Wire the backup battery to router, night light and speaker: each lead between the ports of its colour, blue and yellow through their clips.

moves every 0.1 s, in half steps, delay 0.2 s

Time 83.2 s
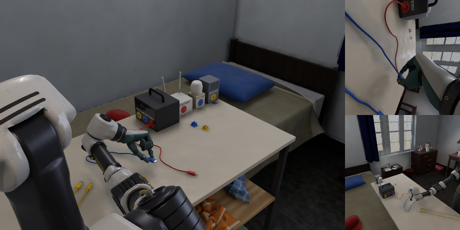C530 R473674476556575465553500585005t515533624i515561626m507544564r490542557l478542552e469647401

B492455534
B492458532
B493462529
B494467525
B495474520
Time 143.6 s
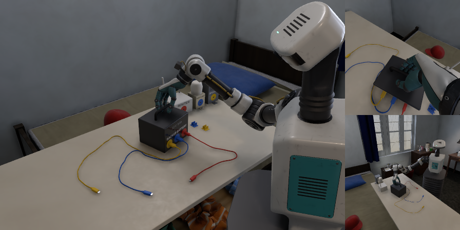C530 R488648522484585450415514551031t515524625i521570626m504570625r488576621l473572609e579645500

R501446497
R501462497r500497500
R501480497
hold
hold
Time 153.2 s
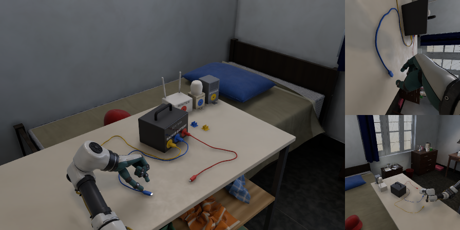C530 R471674440560576475538500592017t515525624i515568625m506544575r490540566l478539560e466663362

R498528501493498488500t500504499i500497499m500500499r500500499l501500500
R499536503494498485500t501508499i501494499m500500498r500500498l501500499
R498534501496500489500t501511497i501489497m500500497r500500497l501500497
R500526500497500495500t501513497i502488497m500500497l501500497
R501516497499500498500t499492502i499507502m500500502r500500502l500500502
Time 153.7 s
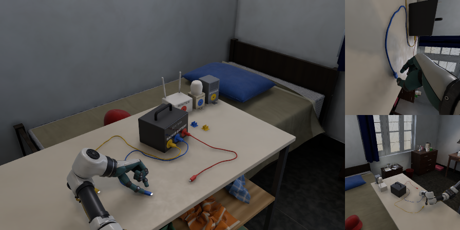C530 R471681441566570473538500593005t516533623i516561624m506544572r490540565l479539559e464663362

R501510497t499487503i498513503m500500502r500500502l500500502
Rt500494503i498510503m500500503r499500503l500500503
Rt502498501l500500501
Rt502508499i501494499m499500500r499500500l500500499
Rt501510498i501491498m500500497r500500497l500500498
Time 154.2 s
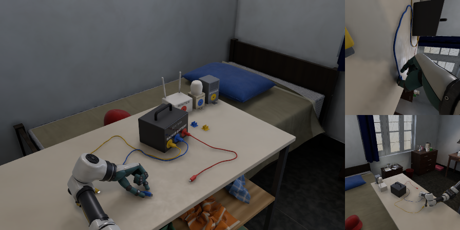C530 R471684441568568472538500593010t514530624i515565625m506543573r490540565l479539559e463663362

Rt501510497i501490497l501500497
R500496496t501508498i501492498m500500497r500500497
R500492496t501508498i501492498m500500497r500500497l501500498
R501482497t501508497i502491497m500500497l500500498
R501472497t500505499i501495499m500500497r500500497l500500498
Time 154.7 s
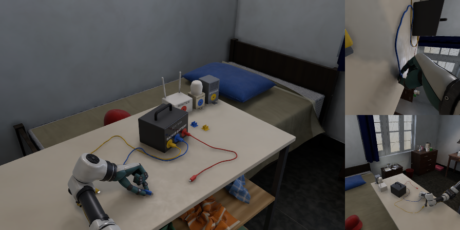C530 R471684441567568472538500593000t515537623i516559624m506543570r490540562l479539557e463663361

R499460498t500503499i500497499m500500497l500501498
R499454498t500504499m500500497r500501497l500501498
R499458498i500496499
R499468498m500501498l500501498
R501482497
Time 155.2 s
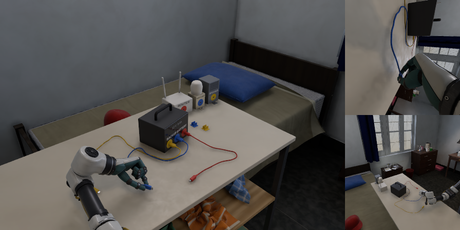C530 R471676441567569472538500593000t515537623i516559624m507544565r490540558l478540553e463662363

Rt500505499r500501499l500501499
hold
hold
B500499500
B498497502
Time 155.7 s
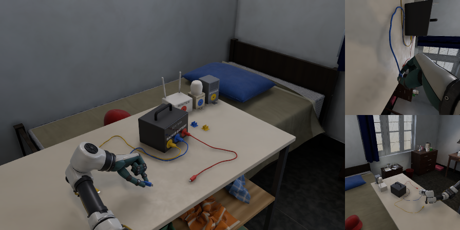C530 R471674441567568472538500593000t515537624i516559624m507545564r490542557l478541552e463661364

B496493504
B494490506
B492486508
B490483510
B489480513
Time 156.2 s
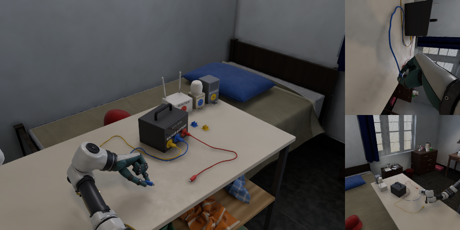C530 R473674442568568473537500593000t515537624i516559624m507545564r490542557l478541552e465661364

B487476515
B485473516
B484471517
B482469519
B481466521
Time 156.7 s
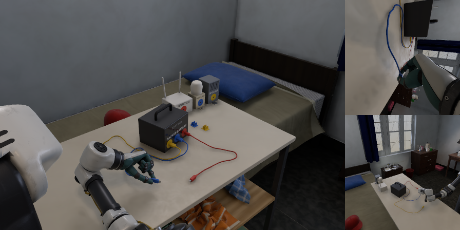C530 R478674445569568477532500595000t515537624i516559624m507545564r490542557l478541552e474661367

B480463522
B478461523
B477459524
B477458525
B477457526
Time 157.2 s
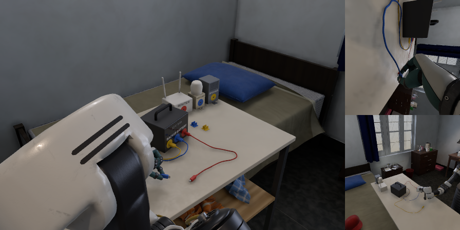C530 R486674451571568483523501597000t515537624i516559624m507545564r490542557l478541552e488661372

B476456527
B475455527
B475453528
B475453528
B475454528
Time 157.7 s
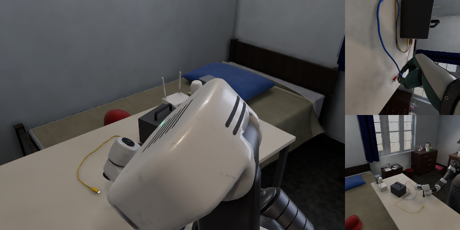C530 R495674458572568490513500599000t515537624i516559624m507545564r490542557l478541552e505661380

B474453528
B475454527
B475455527
B476456526
B477458525
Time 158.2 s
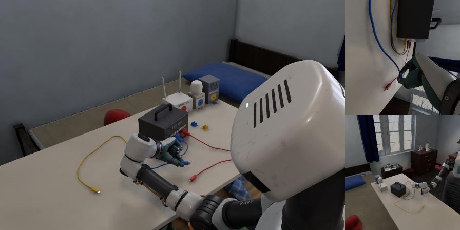C530 R504674467573568498503500600000t515537624i516559624m507545564r490542557l478541552e522661391

B478459525
B478460524
B479463522
B481465521
B482467520
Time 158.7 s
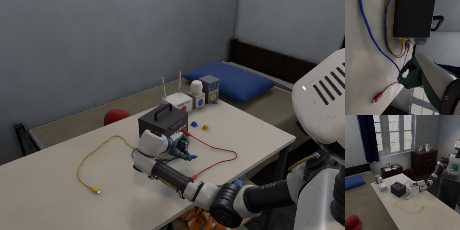C530 R511674476573568505493501600000t515537624i516559624m507545564r490542557l478541552e536661402

B483470518
B485473516
B487476515
B488478513
B489482511
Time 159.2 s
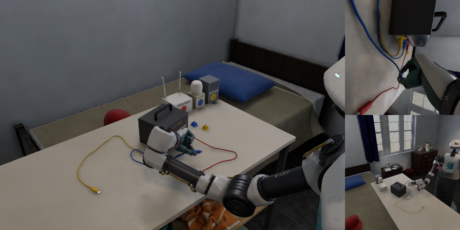C530 R516674483572568510486500599000t515537624i516559624m507545564r490542557l478541552e547661411

B491485509
B494489507
B496492505
B497496503
hold
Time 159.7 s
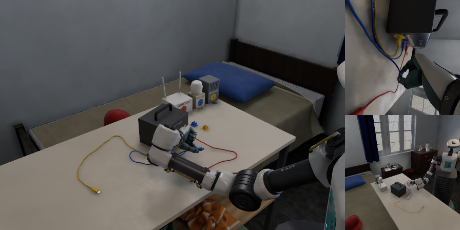C530 R518674487572568512483500598000t515537624i516559624m507545564r490542557l478541552e552661416

B498498501
B495495504
B491491507
B488488509
B485486511
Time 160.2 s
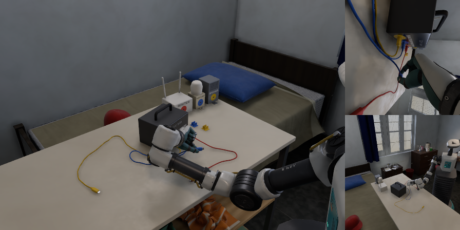C530 R518674487572568513481500598000t515537624i516559624m507545564r490542557l478541552e553661417

B482483513
B479480515
B477478517
B475476519
B472473521
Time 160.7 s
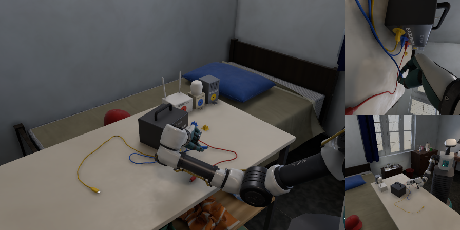C530 R523674489571568517477500597000t515537624i516559624m507545564r490542557l478541552e561661420

B469470523
B468469524
B467468525
B464466526
B463464527
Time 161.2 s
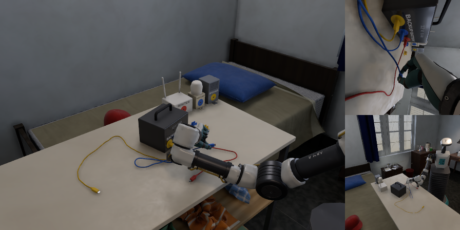C530 R531674492569568523468500595000t515537624i516559624m507545564r490542557l478541552e574661427

B462463528
B462462529
B461461530
B461462530
R501496497 B461462529
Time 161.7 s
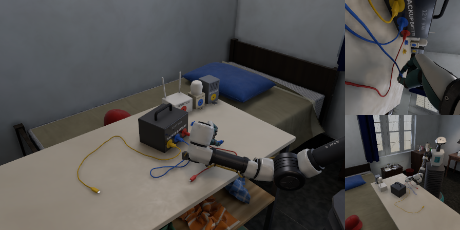C530 R541674497566568530458500591000t515537624i516559624m507545564r490542557l478541552e590661437

B461462529
B461462529
B462463529
B463463528
B465465527
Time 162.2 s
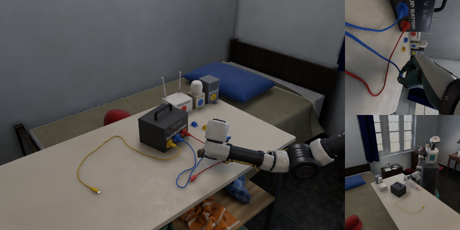C530 R550674504563568537448500586000t515537624i516559624m507545564r490542557l478541552e606661449

B465466526
B467468525
B469470523
B471473521
B474475519
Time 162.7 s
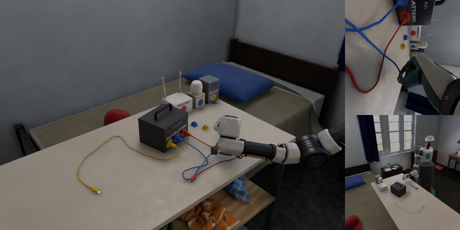C530 R557674511558569544440500580000t515537624i516559624m507545564r490542557l478541552e618661462

B476477518
B478479516
B481482514
B484485512
B487488510
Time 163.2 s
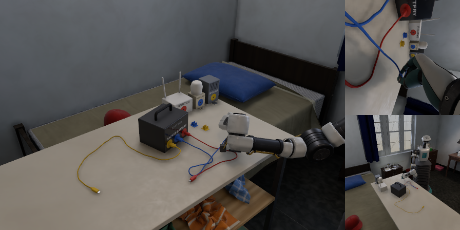C530 R562674516555568547435500576000t515537624i516559624m507545564r490542557l478541552e627661472

B491491507
B494494505
B496496503
Rt500506498r500501500
hold
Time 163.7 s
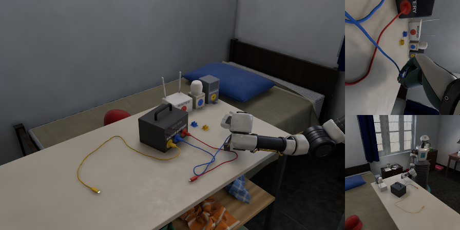C530 R564674518554568549432500574000t515537624i516559624m507545564r490542557l478541552e630661477

hold
R515496503500496500500
R531496511500490500500
R553496521500480500500
R571496530500472500500
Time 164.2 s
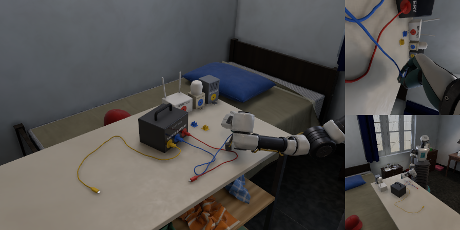C530 R565674518553568550431501572000t515537624i516559624m507545564r490542557l478541552e632662478

R580498538499470498500
R575498546496470493500
R565498556493470488500
R556502561489472481500
R544504565487476475500
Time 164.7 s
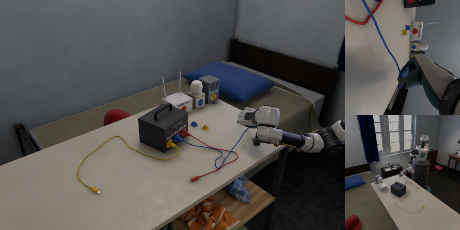C530 R582674529541568561415504553000t515537624i516559624m507545564r490542557l478541552e651672492

R529506562485478469500
R507508555483482461500t501507498i501493499
R491510546481486456500t501509497i502492498m500500499r499501499
R483508532484492463500t501510497i502490497
R484506520488494474500t501512496i502488496
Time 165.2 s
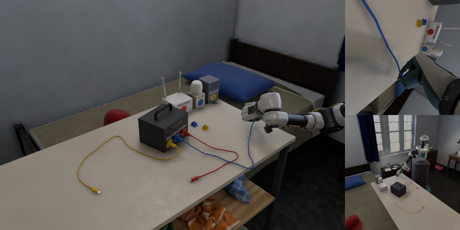C530 R589677545547564561412533533000t515538624i516559625m507545564r490542557l478541552e661664520

R492502507495498487500t501514495i501487495l500500499
Rt501512496i501489496
R502496499500500500500t501506498i501494498
R502496499t501505498i501496498
Rl501500501
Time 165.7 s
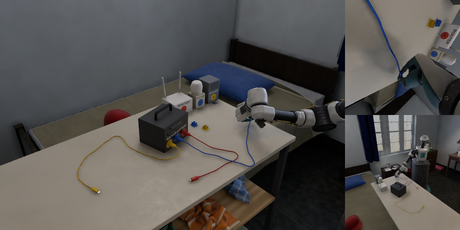C530 R587678548556559558418550528000t515538624i516558625m507545563r489543556l478541551e653661519

Rt500505498
Rm500500501
R498498501500500500500
R494502506498502496500
R490508510498502492500
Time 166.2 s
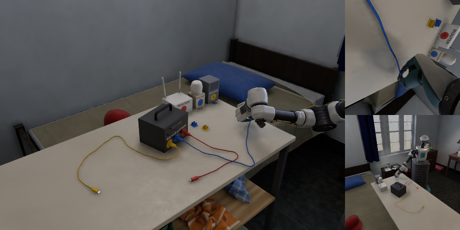C530 R587678549556559558418550528000t515537623i516559624m507545563r489543556l478541551e654661519

R486512512496504489500
R485512510497504490500
R491508505
R498504501499500498500
hold
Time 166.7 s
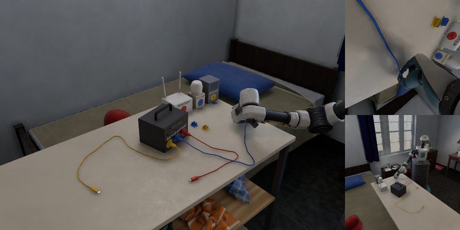C530 R583681551562556555423557528000t515537623i516559624m507545564r489543556l478541551e648660515

hold
R502496499
hold
Rt500504499i500496499
R502494499t500501500i500499500
R502492499t500499500i500501500
Rt500498500i500502500
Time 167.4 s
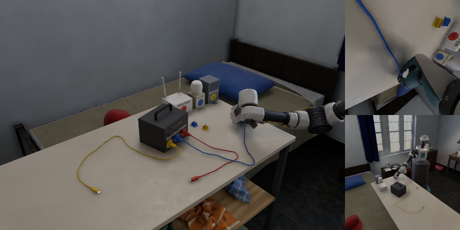C530 R583682551562556555423557528000t515537623i516559624m507545564r489543556l478541551e647660514

R504492498t500500499i500500499
R504488498t500498500i500502500
R502484499501500502500t500492500i500507500m500500502r500499502l500500502
R502480499502502508500t500491501i499508501m500501504r500498503
R504478498504502516500t500492501i499505501m500500505r501497504l501498505
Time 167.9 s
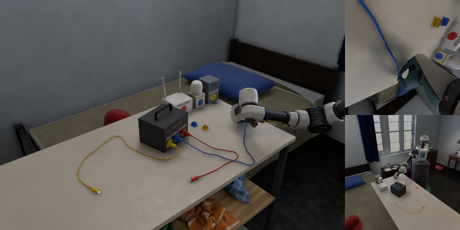C530 R583681551562556555423557528003t515535623i516561624m507545564r489543556l478541551e647660515

R506480499505502527500m500500506r500499503l500499503
R508484498506502531500m500500504l501498505
R508486498507504533500t500499500r500500502
R506488499507504533500t500499500i500501500m499500502r500500502
R506488499507502533500r500500502l500500502
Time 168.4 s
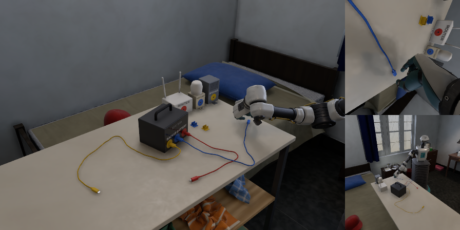C530 R584677551551565556414540531016t515526624i515568625m507545571r490541561l478539557e653659521

R508488498507502533500r500500502
R507488496507502533500m500499501r500500502
R507488496506500531500r500500502
R505488497504500528500m500499501
R504492498503500521500m500500501r500499501
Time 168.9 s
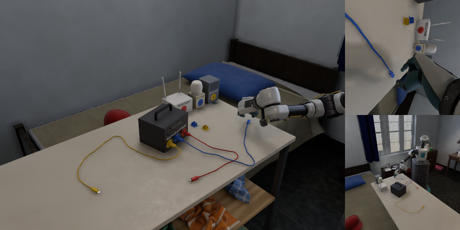C530 R584675551531574559407511535017t515525624i515569625m506544573r490541565l478539560e666654533

hold
hold
R501494497i500499500
hold
hold
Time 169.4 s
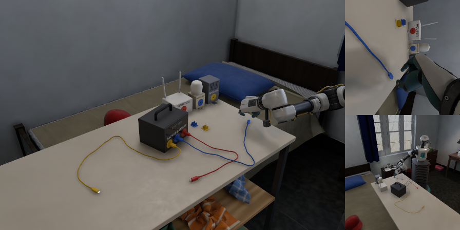C530 R584675551522577560406500535017t515525624i515569625m506544574r490540566l478539560e672648539

hold
R502506499504502500500t500502500i500497500
R503516501508502498500t501508498i501492498m500500499r500501498l501500498
R504528500511502496500t500503499i500497499m501500500r500501500l501500500
R504536500515504494500t501508498i501492498m500500498r500500499l501500498
R504536498512504493500t500499501i500500501m500500501r500500501l500500501
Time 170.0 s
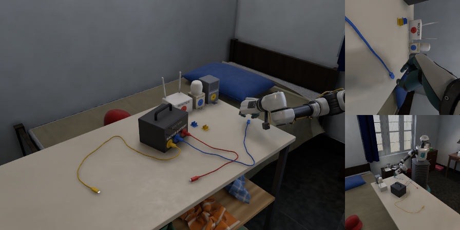C530 R584677552523574563407499536009t515530623i516564625m506544574r490540565l479539559e672652536

R504528498509502495500t500505499i500494499m500500498r500500499l500500499
R503514501t499495501i498505501m500500501r500500501l500500501
R503508501i499505501m500500501
hold
R504502498t500497501
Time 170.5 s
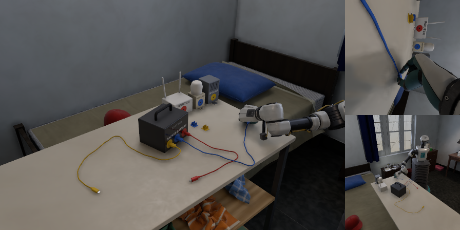C530 R585684552527568568407500537007t515531623i515562625m507544573r490540565l479539559e672663525

Ri500504501
Rt500504501i500497501
hold
Rt501506500i501495500
R503502501t501506500i501493500
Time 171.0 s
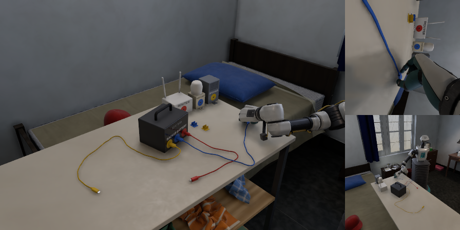C530 R585684552527568568407499537010t514529625i515563626m506544574r490540566l479539560e672663525

Rt501506500i501492500
Rt500505500i501492499
Rt500504499i501492498
Rt501510496i502486495m500500498r500500498l500500498
Rt502516494i504480492m500500497r500500497l501500497
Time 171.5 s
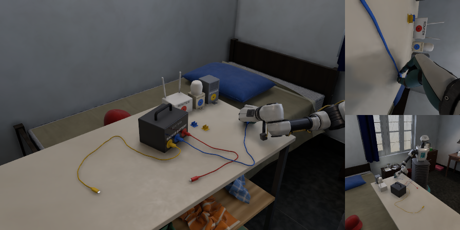C530 R585684552527568568407499537002t515535625i515560627m506544574r490540566l479539560e672663525

Rt502517493i504479491m500500497
R504502498t502517494i504479492m500500497r500500497l501501497
R504500498m500500497r500500497
R504494498m500500497l500500498
R504488498m500500497r500500497l500500498
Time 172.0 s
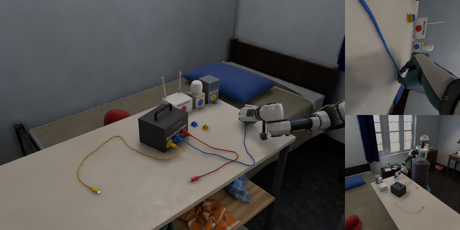C530 R585683552527568569407499537000t515537624i517559627m506544570r490540562l479540556e672663525

R503474496
R503456496t504514495i499482493m500500497r500501497l500501498
R501452497t505509497i498487495m500500497l500501498
R502464499t506508498i499489496
R502476499t504509498i501490497m500501498r499501499l500501499
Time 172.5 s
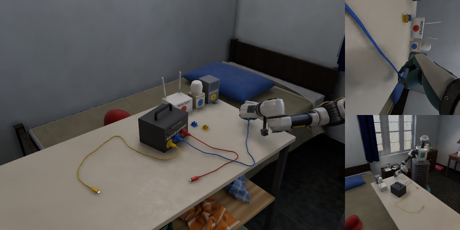C530 R585678552527568568407500537000t513536624i517558626m507544566r490541558l479540553e671661528

Ri501491497
Rt500511497r500502499
hold
hold
B503498498
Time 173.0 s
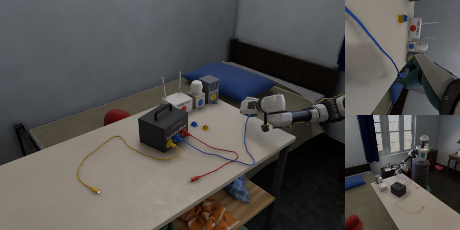C530 R585674552527568568407500537002t517534625i516558626m507545563r490542556l478541552e670658530

B509495494
B515492491
B514493492
hold
hold
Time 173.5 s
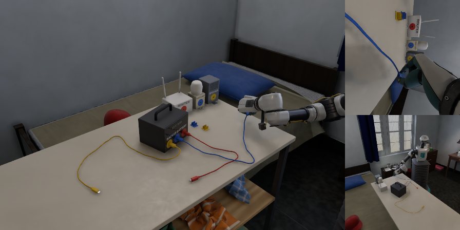C530 R583674556528568567408500539002t516534625i516558626m507545563r490543556l478541551e667658532

hold
hold
hold
hold
hold
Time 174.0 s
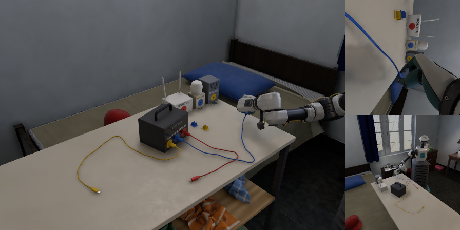C530 R583674556529568567408500539002t516535625i516558626m507545563r490543556l478541551e666658533

Rt500510497
hold
hold
R488494500500490500500
R470492500500478500500
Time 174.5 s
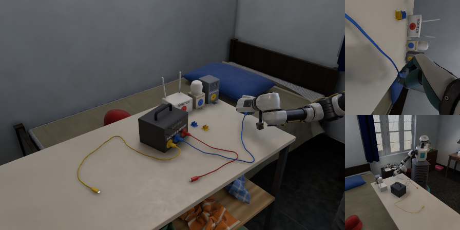C530 R582674556529568567408500539002t516535625i516558626m507545563r490543556l478541551e666658533

R445486503500460500500
R423484505500446500500
R409480509500436500500t500512496i502488496
R405480509499432503500t500513496i502486496
R407480514499430503500t501515495i503485495
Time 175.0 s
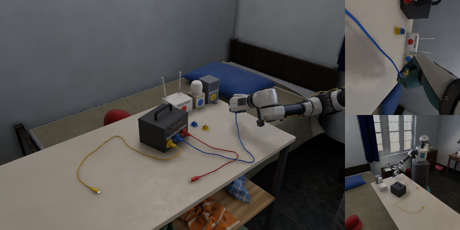C530 R568672557507568573400501509002t516535625i516558626m507545563r490543556l478541551e665653537

R415482524500432500500t501516494i503483493
R440480549500438500500t501518494i503481493
R463480570498444501500t502519493i503481492
R483480582499456503500
R491484580499470503500
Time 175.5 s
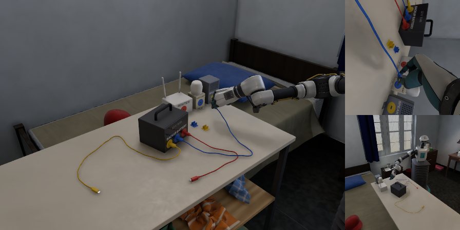C530 R546669565467568565411502454001t515535624i516558626m507545563r490543556l478541551e663638547

R493490558499486503500
R492496527499494503500t502513496i501486495m500500499l500501499
R497500506t502509498i501490497
Ri501490497
Rt502510497m500500501l501499500
